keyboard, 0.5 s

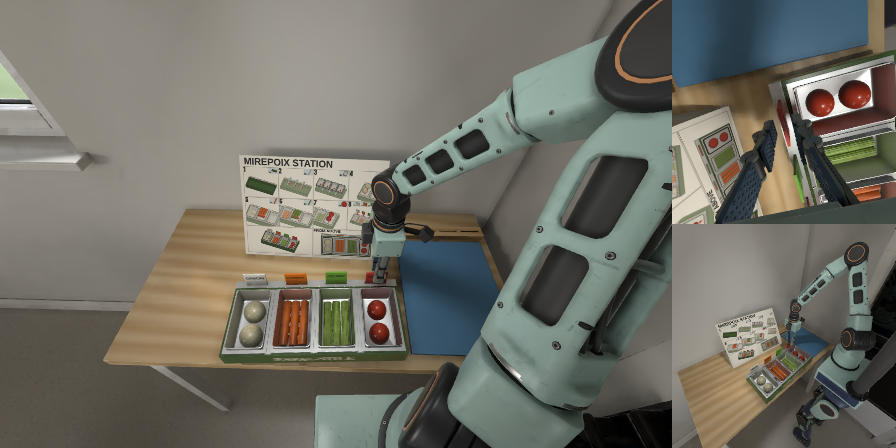R 106 607 394, 0 100 0, 2 0 -100, 24. Base. Camera 1580, 0 74 67, 100 0 0

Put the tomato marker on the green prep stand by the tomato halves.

> a56 r34 s33 z39
